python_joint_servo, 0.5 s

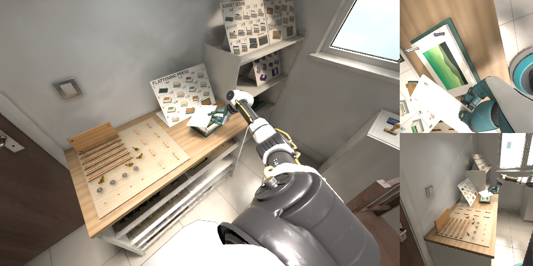R joints 24 50 64 75 -72 125, 537 -541 138, 83 50 -25, -21 -13 -97, 0, tips 15 41 124, 24 54 125, 5 53 125, -10 43 56, -22 42 51. Torso joints 424. Base. Head -40 46. Camera 54 -59 707, 53 -44 -73, -64 -77 0
arm.servo_j([0.421, 0.865, 1.115, 1.304, -1.249, 2.188])
arm.gripper.move(0.000)
arm.move_thumb(0.015, 0.041, 0.124)
arm.move_index(0.024, 0.054, 0.125)
arm.move_middle(0.005, 0.053, 0.125)
arm.move_ring(-0.010, 0.043, 0.056)
arm.move_little(-0.022, 0.042, 0.051)
torso.move(0.424)
base.move(0.000, 0.000, 0.000)
head.move(-0.698, 0.804)

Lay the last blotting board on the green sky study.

arm.servo_j([0.254, 0.852, 1.084, 1.398, -0.706, 2.386])
arm.move_thumb(0.019, 0.068, 0.110)
arm.move_index(0.020, 0.040, 0.118)
arm.move_middle(0.005, 0.038, 0.116)
arm.move_ring(-0.010, 0.044, 0.055)
arm.move_little(-0.021, 0.041, 0.052)
